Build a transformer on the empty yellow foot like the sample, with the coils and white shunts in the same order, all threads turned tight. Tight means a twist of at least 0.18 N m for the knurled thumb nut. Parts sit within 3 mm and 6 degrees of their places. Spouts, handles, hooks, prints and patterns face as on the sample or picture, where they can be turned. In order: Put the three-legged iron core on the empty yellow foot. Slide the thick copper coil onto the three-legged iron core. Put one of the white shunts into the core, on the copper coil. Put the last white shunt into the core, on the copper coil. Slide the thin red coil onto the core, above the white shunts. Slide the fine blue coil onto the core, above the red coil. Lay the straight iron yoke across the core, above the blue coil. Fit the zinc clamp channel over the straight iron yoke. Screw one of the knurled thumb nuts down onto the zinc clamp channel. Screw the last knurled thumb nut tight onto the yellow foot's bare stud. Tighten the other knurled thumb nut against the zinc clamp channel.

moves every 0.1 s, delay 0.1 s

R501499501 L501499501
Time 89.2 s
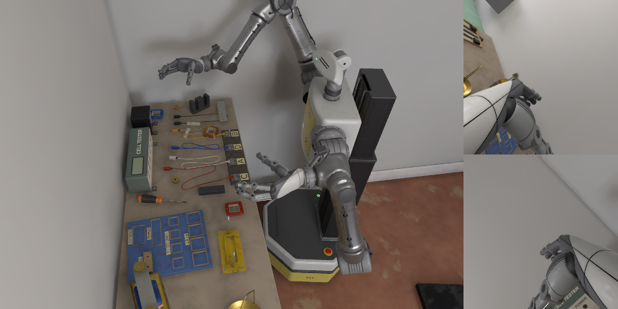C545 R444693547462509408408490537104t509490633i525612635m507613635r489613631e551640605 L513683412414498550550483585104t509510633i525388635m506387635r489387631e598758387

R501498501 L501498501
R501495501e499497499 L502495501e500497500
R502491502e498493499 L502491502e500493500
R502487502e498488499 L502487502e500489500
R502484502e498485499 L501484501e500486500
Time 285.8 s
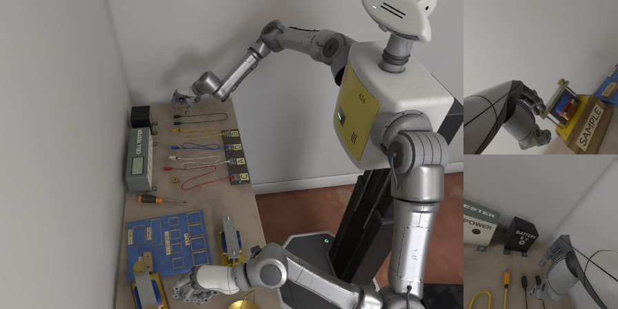C545 R440754578484599506412483544024t514522634i516579635m507547580r489543572e547671591 L474723340449584481586550491038t514477634i526422636m507422635r489457571e603719328

R482506551500505491500e476498487
R481506551501505491500e473501482
R482508550501505491500e469505476
R484511544501505493500e468511472
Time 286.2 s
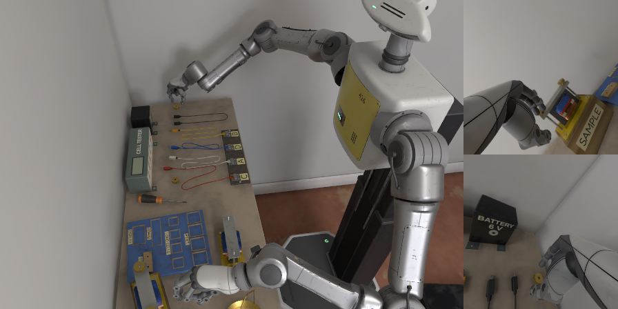C545 R432758600498600505414496551024t514522634i516579635m507547580r489543572e537671585 L474723340449584480586550491038t514477634i526422636m507422635r489457571e603719328

R490516528501503496500
R496518512502502498500
R500511503502501499500
R502504499
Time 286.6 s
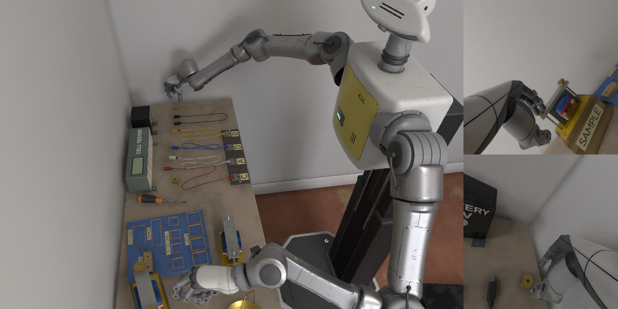C545 R429764608503600506416499554024t514522634i516579635m507547580r489543572e530676577 L473723340449584481586550491038t514477634i526422636m507422635r489457571e603719328

hold
hold
hold
hold
hold
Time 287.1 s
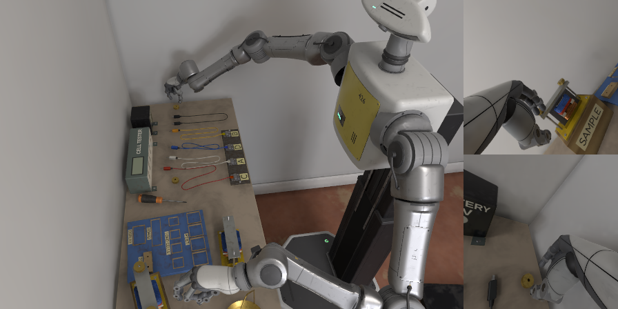C545 R429765608503600507416499554024t514522634i516579635m507547580r489543572e530677577 L474723340449584481586550491038t514477634i526422636m507422635r489457571e603719328

hold
R502498497
hold
hold
hold
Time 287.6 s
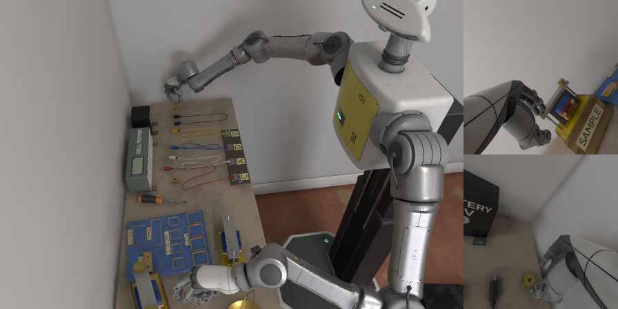C545 R429765607503600507416499554024t514522634i516579635m507547580r489543572e530677577 L474723340449584481586550491038t514477634i526422636m507422635r489457571e603719328

R502504499
R502510498
R502516498
R501519498
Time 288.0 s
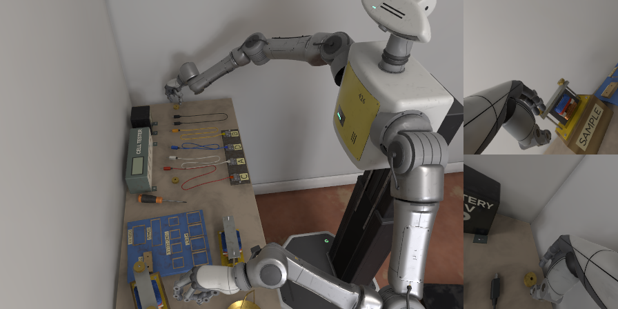C545 R430769607503600506416499554024t514522634i516579635m507547580r489543572e529680575 L474723340449584481586550491038t514477634i526422636m507422635r489457571e603719328

R502518499
R502513499
R502506499
hold
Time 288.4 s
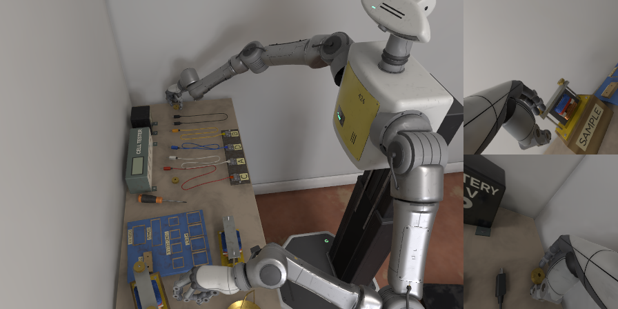C545 R429775607503600506416499554024t514522634i516579635m507547580r489543572e527685570 L473723340449584481586550491038t514477634i526422636m507422635r489457571e603719328

hold
Rt501503500i500499500
Rt501506500i500496500
Rt501506500
Rt501505500i500496500
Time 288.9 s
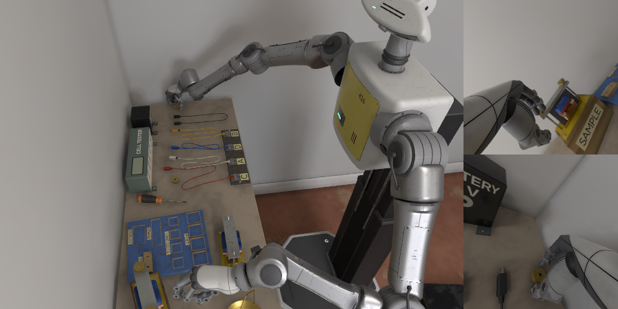C545 R429775607503600507416499554019t515526634i516577635m507547580r489543572e527685569 L474723340449584481586550491038t514477634i526422636m507422635r489457571e603719328

Rt501505500i500496500
Rt501505500i500496500
Rt501505500i500496500
Rt500500499i500498500
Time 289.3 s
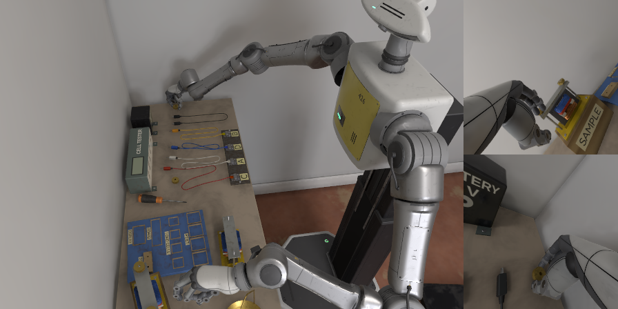C545 R429775607503600507416499554012t515532635i517573635m507547580r489543572e527685569 L474723340449584481586550491038t514477634i526422636m507422635r489457571e603719328

Rt500505499i500495499m500500499r500500499
Rt501510497i501490497m500500497r500500497
Rt501515496i502486496m500500496
Rt501514496r500500497
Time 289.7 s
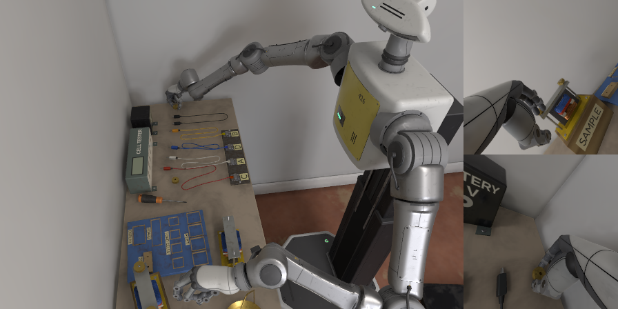C545 R429775607503600507416499554010t516533634i517572635m507547578r489543570e527685569 L474723340449584481586550491038t514477634i526422636m507422635r489457571e603719328

Rt501514496m500500497r500500497
Rt501514496m500500497r500500497
Rt501514496m500500497r500500497
R502497499t501514496m500500497r500501497
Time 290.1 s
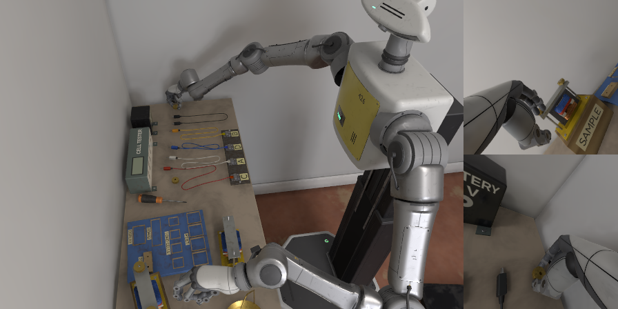C545 R429775607503600507416499554010t516533634i517572635m507547574r489544566e527685569 L474723340449584481586550491038t514477634i526422636m507422635r489457571e603719328

R502490499t501514496m500500497r500501497
R502480499t501514496m500500497r500501497
R502465499t501514496m500500497r500501497
R502451499t501514496m500501497e508464525
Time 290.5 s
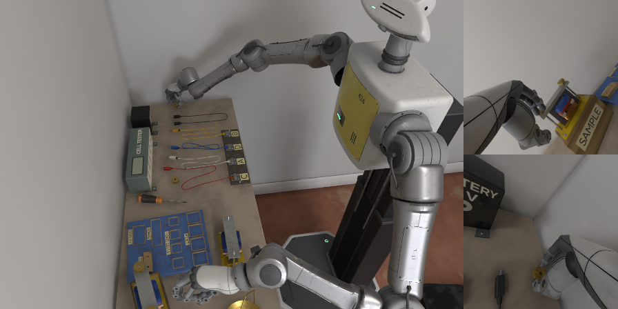C545 R429770607503600507416499554010t516533634i517572635m507547570r489545562e530679575 L473723340449584481586550491038t514477634i526422636m507422635r489457571e603719328

R502443499t501514496r500501499e508459524
R503442497t501514496m500501499r500501499e507460520
R506445489499498499500t501514496
R508450478499496500500t501514496
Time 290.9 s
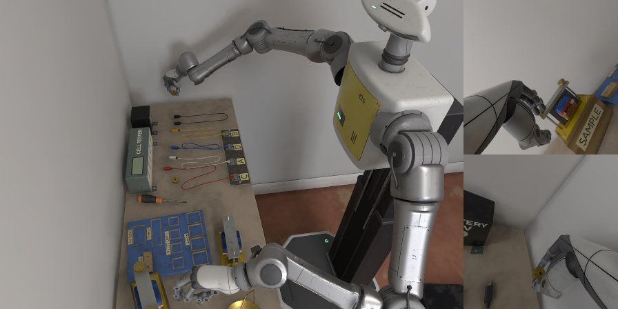C545 R430748606502600507416498554010t516533634i517572635m507548568r489546560e535662586 L474723340449584481586550491038t514477634i526422636m507422635r489457571e603718329

R514466464499495500500t501514496
R518479453499493499500t501514496
R521490447499492499500t501514496
R521494445499492499500t501514496e506493505
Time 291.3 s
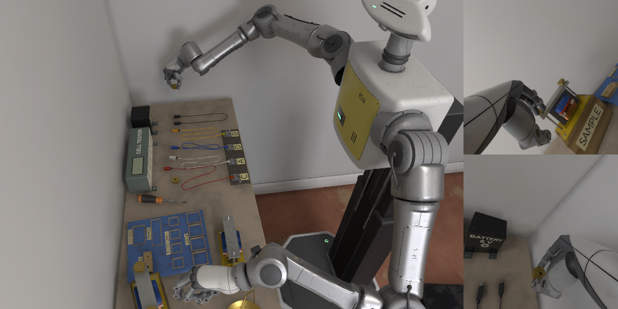C545 R435735591502600507411498546010t516533634i517572635m507548568r489546560e542654592 L474723340449584481586550491038t514477634i526422636m507422635r489457571e603719329

R521495445499492499500t501514496e504493503
R520495445499492500500t501514496e501496501
R521495445499492500500t501514496
R521496445499492499500t501514496
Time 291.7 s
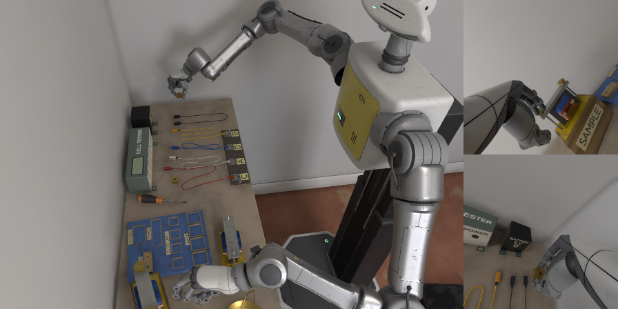C545 R444733569500600507407498536010t516533634i517572635m507548568r489546560e544652593 L473723340449584481586550491038t514477634i526422636m507422635r489457571e603719328

R520495446499492499500t501514496
R520495445499492499500t501514496
R521495445500492499500t501514496e489504493
R521495446500492500500t501514496
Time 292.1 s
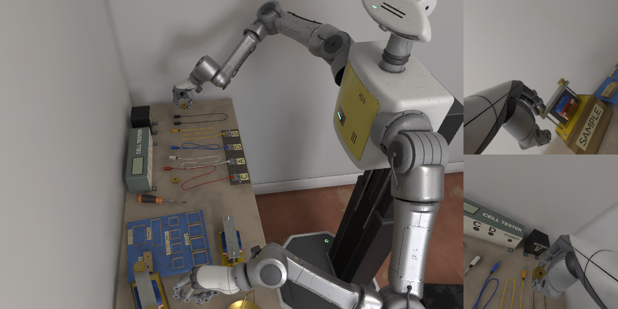C545 R452732546500600507403499525010t516533634i517572635m507548568r489546560e541654592 L474723340449584481586550491038t514477634i526422636m507422635r489457571e603719328

R521496446499492500500t501514496
R520497447499492499500t501514496
R520498447500492499500t501514496
R521498447500492500500t501514496e480513483
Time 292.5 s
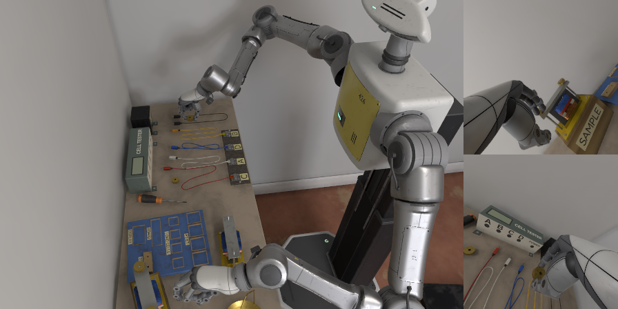C545 R460730524500600506401499514010t516533634i517572635m507548568r489546560e535659587 L474723340449584481586550491038t514477634i526422636m507422635r489457571e603719328

R521499447500492500500t501514496
R520500447500492499500t501514496
R521501447500492499500t501514496
R521502448499492500500t501514496e478519472
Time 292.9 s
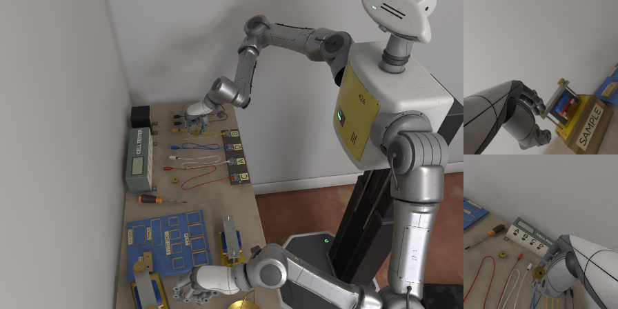C545 R468730501499600507400499503010t516533634i517572635m507548568r489546560e527666578 L474723340449584481586550491038t514477634i526422636m507422635r489457571e603719328

R521502448499492500500t501513496e477517469
R520503447500492500500t501513496e476518465
R520504447500492500500t501513496e477519462
R520503447500492500500t501513496e479518460
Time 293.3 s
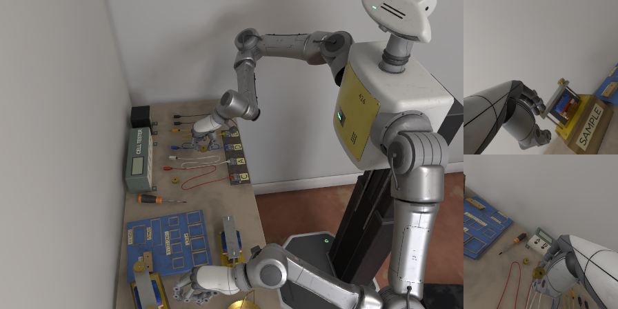C545 R476732479498600506400498491010t516533634i517572635m507548568r489546560e517674564 L474723340449584481586550491038t514477634i526422636m507422635r489457571e603719328

R521503448500492499500t501513496e481518458
R521503448499492500500t501513496e483517456
R521504448499492500500t501513496e484515455
R520503448500492500500t501513496e486513453
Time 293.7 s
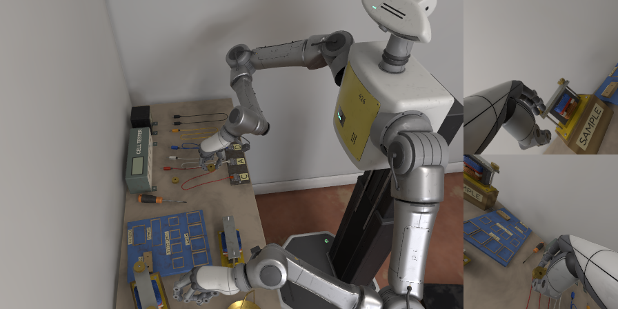C545 R484734456497600506402499480010t516533634i517572635m507548568r489546560e510681546 L474723340449584481586550491038t514477634i526422636m507422635r489457571e603719328

R520503448500492500500t501513496e488511452
R521503449499492500500t501513496e491510452
R521504449499492500500t501513496e493509452
R520505452500493500500t501513496e496508453
